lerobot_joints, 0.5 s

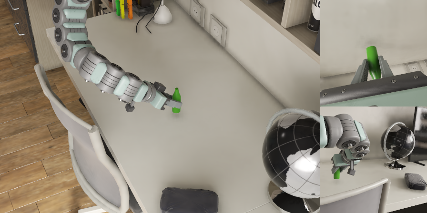R joints 62 -8 11 30 70 -31 92, 385 -38 69, 60 48 -64, -62 78 0, 30. Torso joints 501. Base. Camera 415 -1364 1228, -5 74 -67, 100 6 0
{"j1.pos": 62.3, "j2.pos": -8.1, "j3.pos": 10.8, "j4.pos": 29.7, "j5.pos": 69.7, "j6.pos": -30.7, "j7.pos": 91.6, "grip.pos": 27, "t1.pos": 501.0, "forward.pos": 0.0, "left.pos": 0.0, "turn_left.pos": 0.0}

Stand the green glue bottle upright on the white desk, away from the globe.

{"j1.pos": 60.4, "j2.pos": -7.9, "j3.pos": 10.3, "j4.pos": 28.8, "j5.pos": 68.7, "j6.pos": -30.1, "j7.pos": 89.8, "grip.pos": 22, "t1.pos": 501.0, "forward.pos": 0.0, "left.pos": -0.2, "turn_left.pos": 0.0}
